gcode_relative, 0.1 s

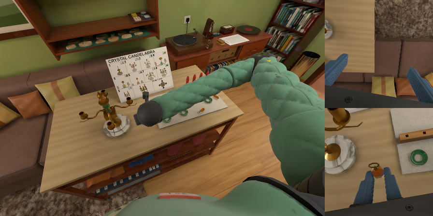R 525 -30 171, 54 12 -83, 23 -97 1, 19. L 538 598 556, 0 0 -100, 0 100 0, 110. Base. Head -9 50. Camera 135 -67 707, 63 -8 -77, -16 -99 -3

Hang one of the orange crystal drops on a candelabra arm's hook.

T1 G91 G1 X-11.4 Y21.2 Z-4.4 A0.0 B0.0 C0.0 S0.4
T2 G91 G1 X0.2 Y0.5 Z-0.3
